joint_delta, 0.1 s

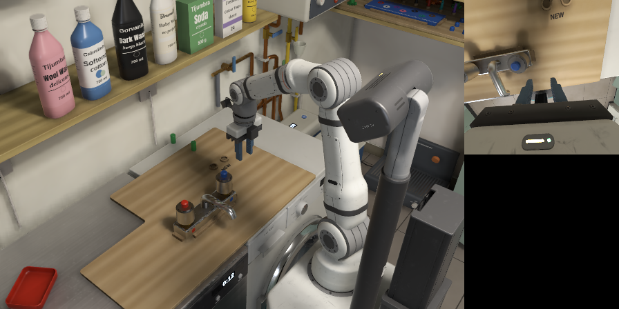R joints 14 10 114 -1 57 -9, 479 -105 191, -1 -1 -100, -8 -100 1, 36. Torso joints 480. Base. Camera -306 886 1147, 51 -61 -61, -77 -64 0

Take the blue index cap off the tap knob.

R441523483505491566500 B500500500
